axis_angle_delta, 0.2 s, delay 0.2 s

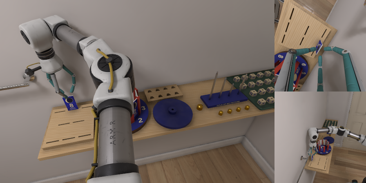R 759 -72 124, 10 -1 -99, 99 -9 11, 32, tips 0 -22 199, 19 11 200, -20 11 200. Base. Camera 101 -262 592, 75 -17 -64, -27 -96 -7

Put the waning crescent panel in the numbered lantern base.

position: 0.1 0.0 -1.2; rotation: 0.91 0.14 0.39 0.2; gripper: 2.1; thumb: 0.0 0.5 0.0; index: -0.5 -0.3 0.0; middle: 0.5 -0.3 0.0
base: 0.0 0.0 0.0
